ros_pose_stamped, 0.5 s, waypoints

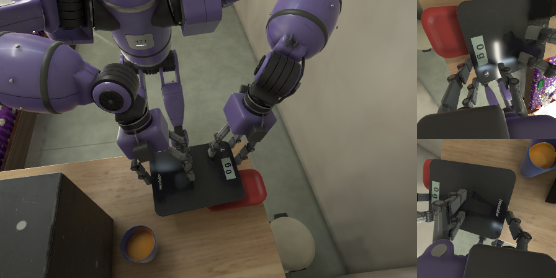R 572 49 117, 27 26 -93, 4 -96 -26, 97. L 531 200 119, 7 -32 -94, 5 -94 32, 57. Camera 830 75 664, -52 14 -84, 18 98 5
right_pose: {position: {x: 0.5720, y: 0.0494, z: 0.1169}, orientation: {x: -0.982, y: -0.001, z: -0.136, w: 0.133}}
right_gripper: {position: 0.0969}
left_pose: {position: {x: 0.5313, y: 0.2002, z: 0.1192}, orientation: {x: 0.986, y: 0.032, z: 0.031, w: 0.163}}
left_gripper: {position: 0.0567}

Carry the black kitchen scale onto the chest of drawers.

right_pose: {position: {x: 0.5706, y: -0.0427, z: 0.1160}, orientation: {x: -0.981, y: -0.028, z: -0.132, w: 0.142}}
right_gripper: {position: 0.0950}
left_pose: {position: {x: 0.5249, y: 0.0960, z: 0.1187}, orientation: {x: 0.983, y: 0.050, z: 0.035, w: 0.172}}
left_gripper: {position: 0.0549}
